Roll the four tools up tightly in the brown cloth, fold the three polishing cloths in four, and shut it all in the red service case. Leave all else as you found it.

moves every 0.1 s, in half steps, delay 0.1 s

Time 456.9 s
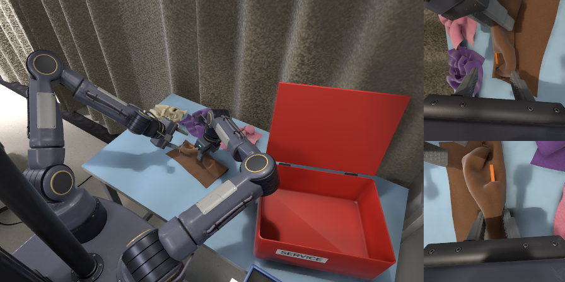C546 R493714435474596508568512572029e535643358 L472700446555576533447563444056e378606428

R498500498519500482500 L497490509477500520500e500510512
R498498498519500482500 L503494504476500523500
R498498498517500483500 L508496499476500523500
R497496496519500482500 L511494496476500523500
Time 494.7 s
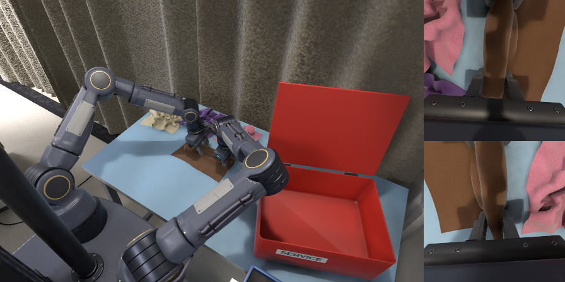C546 R518715428507598518555481582024e534627348 L495715445525597505445518418033e410622434

R498492498522500488500 L500492498522500484500
R499494496524500488500 L499492496524500484500
R497492496524500486500 L498494498524500486500
R497494496524498486500 L498494498522500486500e513468469
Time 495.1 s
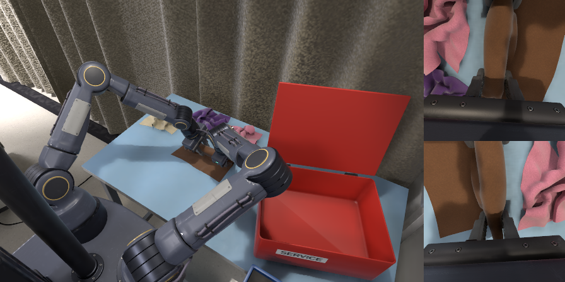C546 R518714428516593533552464577024e533621344 L495714444535592520448537423033e411614428

R496492499524498488500 L498494498522500486500
R498494498522498488500e500494490 L498494498522500484500
R498494498522500488500 L497494496522500484500
R498494498522498486500 L495496497522498486500
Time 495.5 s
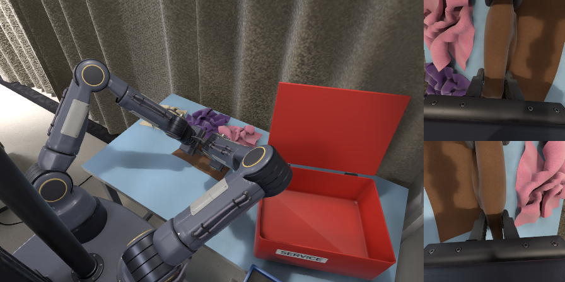C546 R518713428523585548547447570024e532618342 L495713444544583534453553430033e415607420

R498494498522498486500 L495496497522498486500
R498494498524498486500 L498496498522500484503
R498494498524498488500 L500496498522500484500
R498494498522498488500 L500496498522500486500
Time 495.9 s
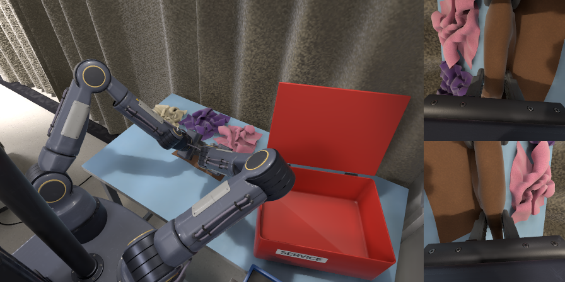C546 R517712428530573561541432561024e535622340 L494712444552572546459568439033e414610423

R498494498520500488500 L498498498520500486500
R496496499517500491500 L498498500514500489500
R496496499511498494500 L498498500509500492500
hold
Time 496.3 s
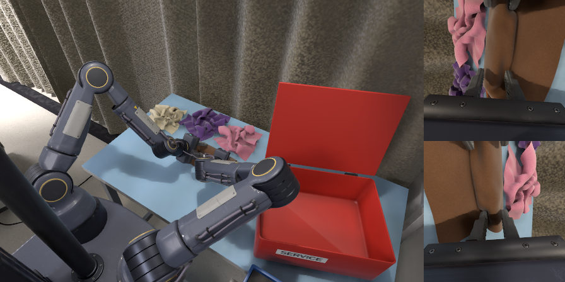C546 R517711428534562570535422552024e538627340 L494711443557562554465578448036e415613426

R500498498502500498500
L498500500502498500500
R498498498
hold
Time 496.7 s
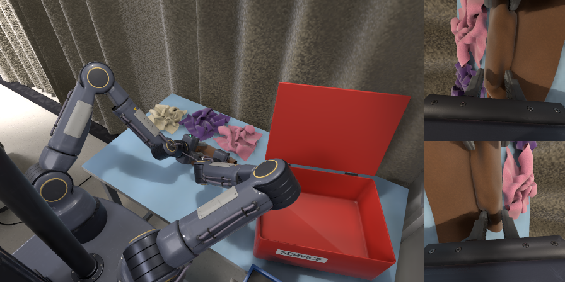C546 R517711427535561571534421551024e538627340 L494711443558560555466579449036e415614426

hold
hold
hold
Le491514516
Le478530534
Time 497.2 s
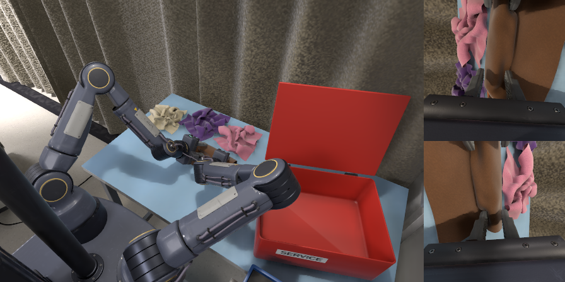C546 R517711427535561571534421551024e538627340 L494711443558560555466579450036e414614427

Le469542546
Le466548549
Le466554547
Le463558545
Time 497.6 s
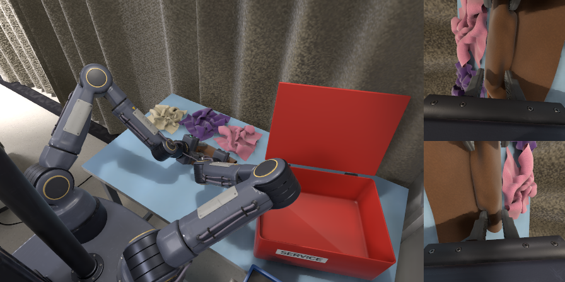C546 R517711427535561571534421551024e538627340 L494711443558560555466579449036e408623436

Le472554535
hold
hold
hold
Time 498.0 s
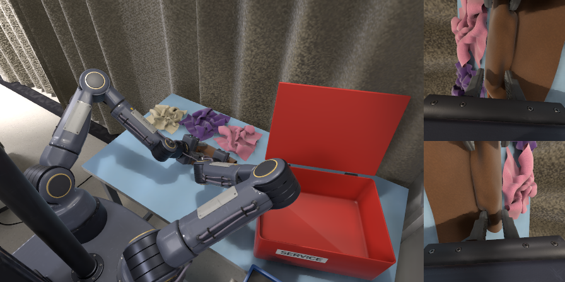C546 R517711427535561571534421551024e538627340 L494711443558560555466579449036e404630440

L498498502496500503512
L499496504493500505518
L497494505485500509500
L497494505480500514522
L499494506476500516500
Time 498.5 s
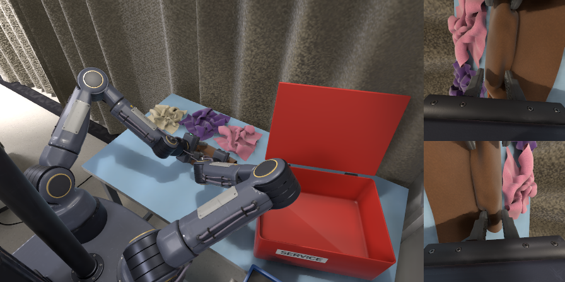C546 R517711428535561571534421551024e538627340 L494711444556565552463575445040e403627439

L501504504474500517507
L503506504474500517500
L500506502474500517500
L500506502474500517500e503512506
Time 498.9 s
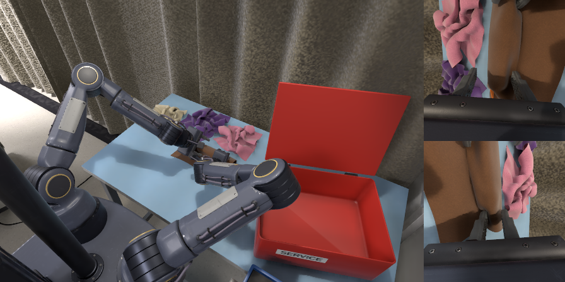C546 R517711427535561571534421551024e538627340 L494711445547578540456560434060e402622436

L500506502474500517500
L500508502474500517500
L502506502474500517503
L500508500474500517500
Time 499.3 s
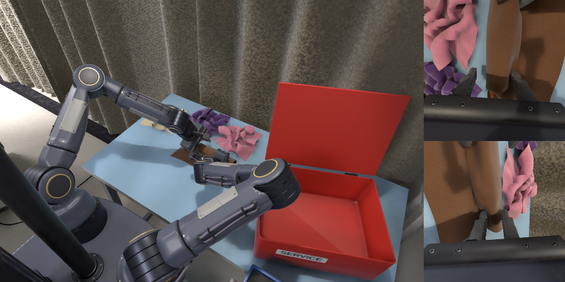C546 R517711427535561571534421551024e538627340 L495712446536591522449539423061e403626439

L500508500474500517500
L498510500474500517500
L500510500474500517500
L500510498476502516500
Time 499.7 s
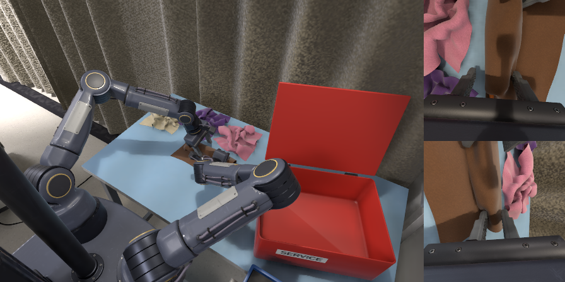C546 R517711427535561571534421551024e538627340 L495714446525597505446518418064e407634441

L500508498478502514500
L498506498484500511500
L498504500489500508500
hold
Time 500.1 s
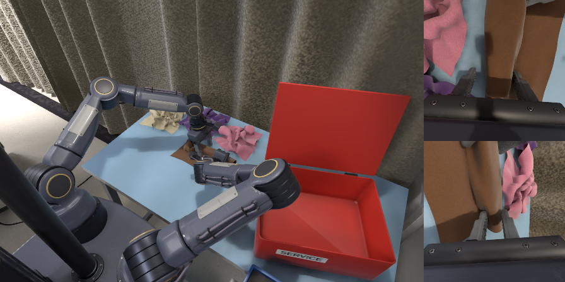C546 R517711427535561571534421551024e538627340 L495716446516598491444501417064e411639441

hold
hold
hold
L500498498500500500497
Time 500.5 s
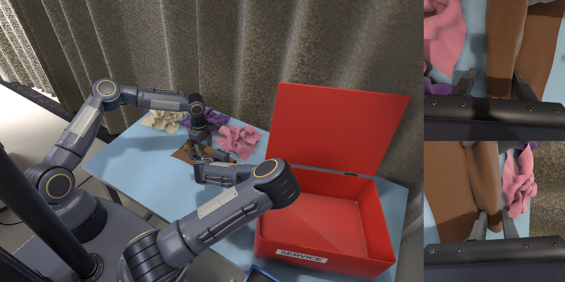C546 R517711427535561571534421551024e538627340 L495716446514598490444499417064e411640441

hold
L498500498500500500496
hold
L498498500502500500497
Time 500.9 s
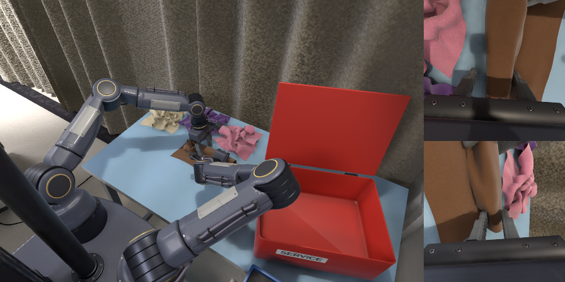C546 R517711427535561571534421551024e538627340 L495716446514598489444499417060e412640441

hold
L500498498500500500497
hold
L498500498500500500497
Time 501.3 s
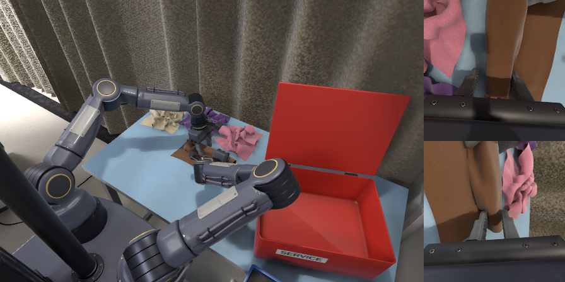C546 R517711427535561571534421551024e538627340 L495716446514598490444499417054e412639441

hold
L498498500500500498497
hold
L500500498500500500497
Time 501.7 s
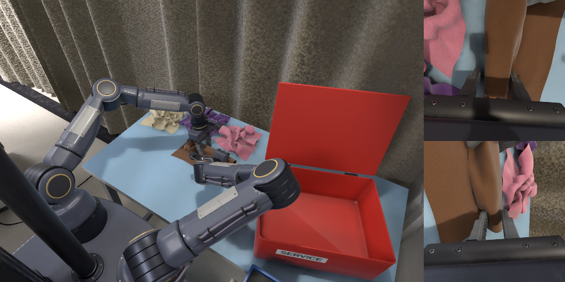C546 R517711427535561571534421551024e538627340 L495716446515598489444499417048e411640441

L500500498
L498498498502500500497
hold
L498500498500500500497
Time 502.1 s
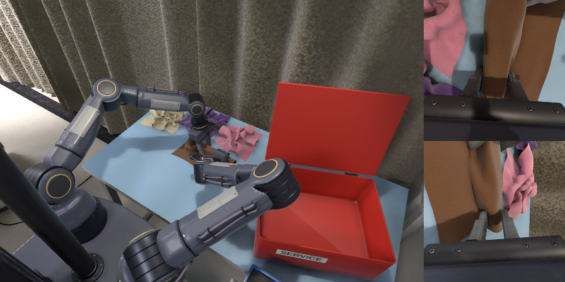C546 R517711427535561571534421551024e538627340 L495716446515598490444500417042e411639441

hold
L500498500500500500497
hold
L498500498500500500497
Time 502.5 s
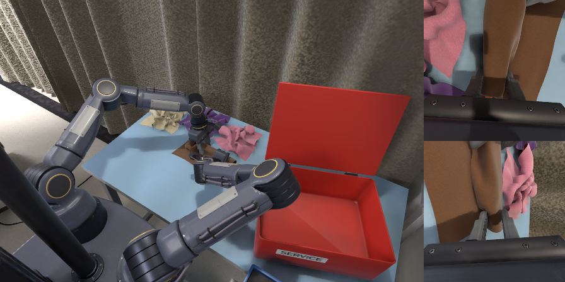C546 R517711427535561571534421551024e538627340 L495716446514598490444499417036e412639441

L498500498
hold
hold
L498498498500500500497
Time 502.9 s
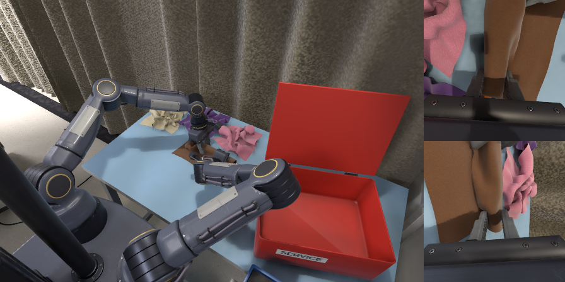C546 R517711427535561571534421551024e538627340 L495716446514598490444499417033e412639441

L498498498502500500496
hold
L500500498
hold
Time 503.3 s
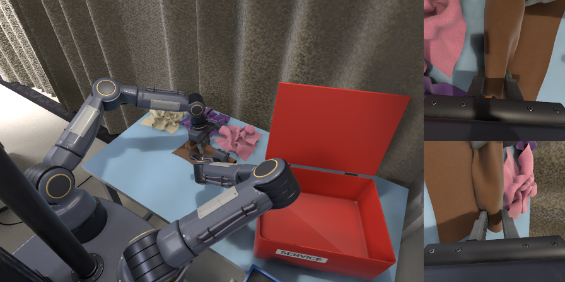C546 R517711427535561571534421551024e538627340 L495716446514599490444500417031e412639441

L498500500500500500496
L498500498500500500509
L498500498500500498497
hold
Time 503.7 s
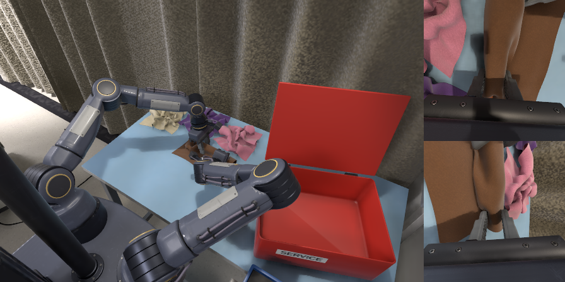C546 R517711427535561571534421551024e538627340 L495716446514599490444500417030e412639441

hold
L500500500500500500496
L498500500500500500509
L498500498
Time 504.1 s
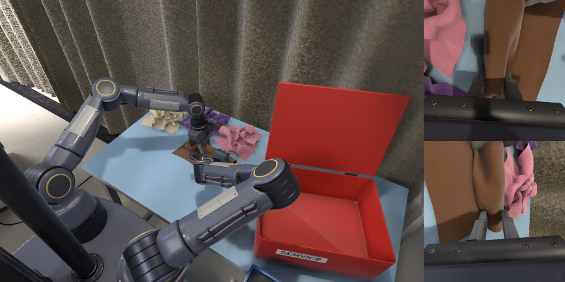C546 R517711427535561571534421551024e538627340 L495716446515598490444500417030e411639441

hold
hold
hold
hold
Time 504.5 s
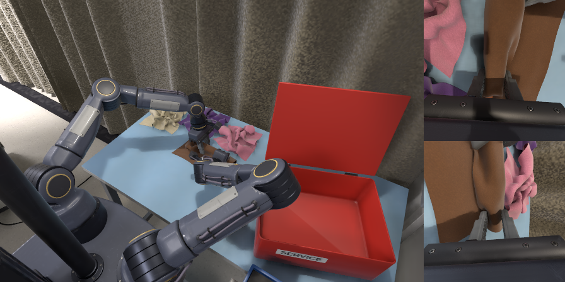C546 R517711427535561571534421551024e538627340 L495716446515598490444500417031e411639441

hold
L500498498500500500510
L500498498500500500507
hold
L498500500
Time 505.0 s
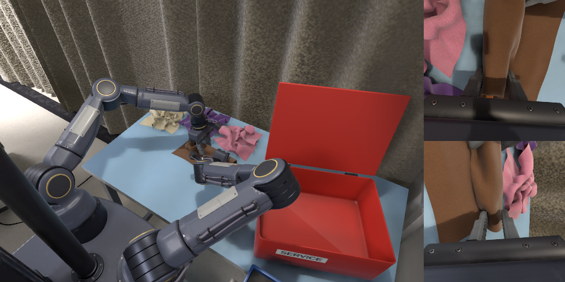C546 R517711427535561571534421551024e538627340 L495716446515598490444500417041e411639441

hold
hold
hold
hold
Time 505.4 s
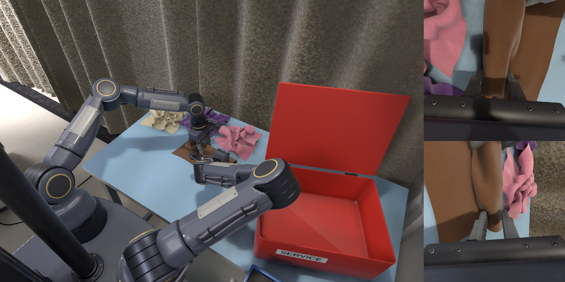C546 R517711427535561571534421551024e538627340 L495716446515598490444500417038e411639441

hold
hold
L498498498500500500503
hold
hold
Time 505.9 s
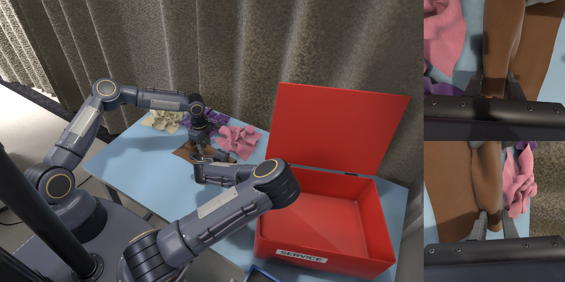C546 R517711427535561571534421551024e538627340 L495716446515598490444500417038e411639441

hold
L500500498500500500497
hold
hold
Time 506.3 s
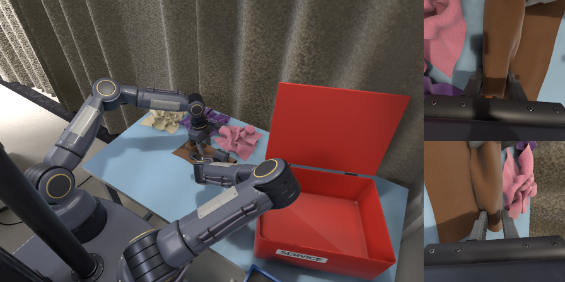C546 R517711427535561571534421551024e538627340 L495716446514598490444499417038e412639441

hold
R498498498500500500506 L498498498500500500520
R497496496
R497492492 L498492500
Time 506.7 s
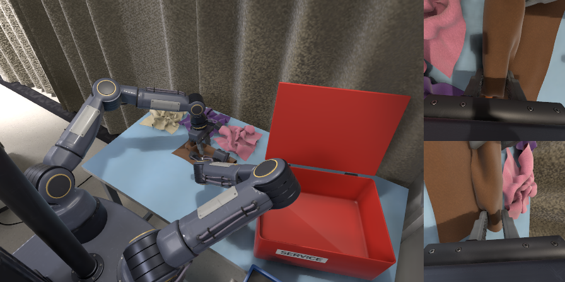C546 R517711427535561571534421551030e538627340 L495716446514598490444499417038e412639441

R494488489 L498484500
R491484485 L496472501e494496501
R491484485 L494462501502500500505
R491486483 L492458501500498500500
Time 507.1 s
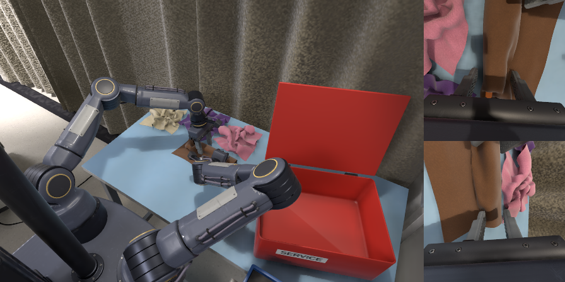C546 R516708425535561571534421551030e537624338 L495711447514598490444500417058e410637441

R493486485500502500500 L494456499500498500495
R491488485498508502500 L490460500500492500500
R492490487495514507497 L486468498500486502493
R494492489492522512500 L477480498500478502496
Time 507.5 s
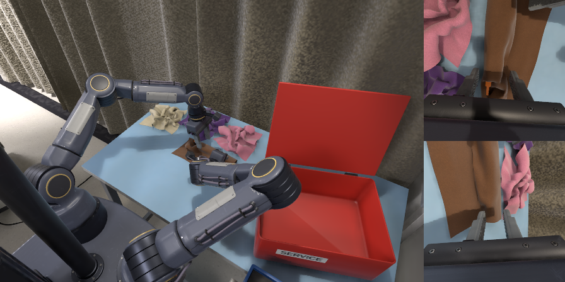C546 R514706422537563568539423550030e536621338 L493704447514599491449500414050e408632440

R494494489490528514500 L475488494501472504495
R492496489488530514500 L473492495501470504500
R492496487486532515497 L474492492501470504496
R494496489486532515500 L473492495501470504500
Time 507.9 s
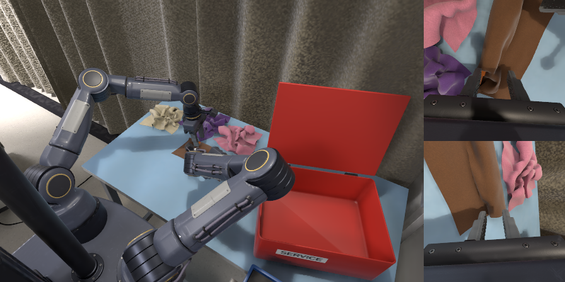C546 R513705420543572554556431546026e532618341 L488702446513599494467499405041e404627439

R494496487488532514500 L473492495503468504496e481482495
R492496487488532514500 L473492495500468502500
R492494487488532514500 L472492493500470502496
R492494489487532517500e497506517 L472492493501470504500
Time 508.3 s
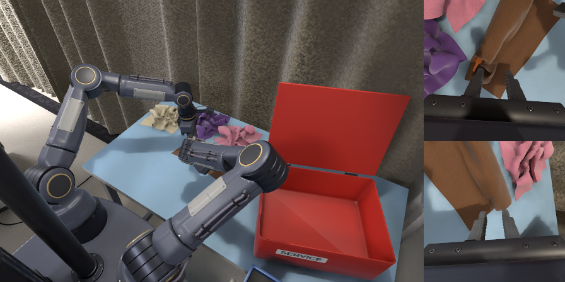C546 R512705418546581538573442537026e529617345 L483700445513599498489499401033e400623438

R492496487487532517497 L472492493501468504497
R492496487489532516500 L472492493501468504500
R490496488488532514500 L472494493501468504500
R490496488491532516500 L474496492501468504500
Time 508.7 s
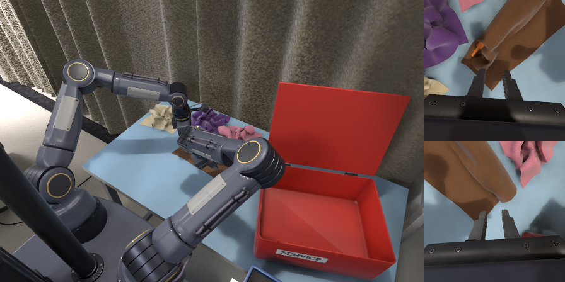C546 R511704415543588520585453523023e528617348 L477699444510600501512500401030e397617435

R490500490493532517500 L477502494499468504497
R494504489497532519500 L479508496499468504500
R494508489499532518500e512516500 L481512495498468502500
R494508491501532518500e515518495 L483512495498468502500
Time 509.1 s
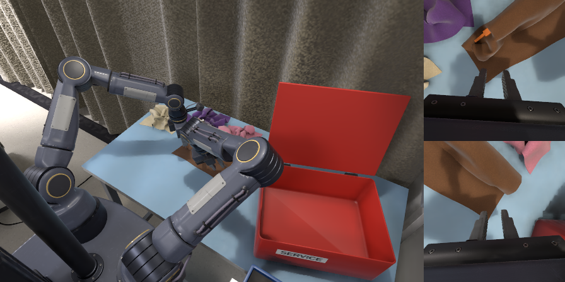C546 R509705413534594508594466504023e529619348 L473701443507600502534500406027e396614433

R492508491503532518500 L481514495498468502500
R494508491503534518500 L481516493499468504500
R494508491501532518500 L483514495498468502497e500502502
R492508491501532520500 L485514495496468503500
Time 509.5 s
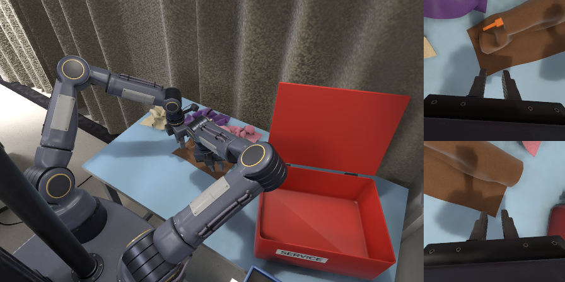C546 R508707412523597503596478481023e532621347 L470704442504600502555500416027e396613433

R492508491501532520500 L481516495496468503496
R492508491501532518500 L481516493498468502500
R493508493501532518500 L481514493498468502500
R493506493503530518500e516516487 L483514495498470502500
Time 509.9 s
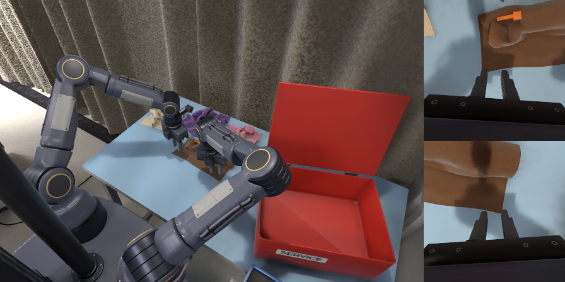C546 R507708411512599500592489462023e533623345 L466707441502600501571499429023e395613432

R495506495503528516500e516518487 L485512496498472502500
R495504495500522512500 L489508496498478502500
R497502496499514508500 L491506497498486502500
R497500496501506504500
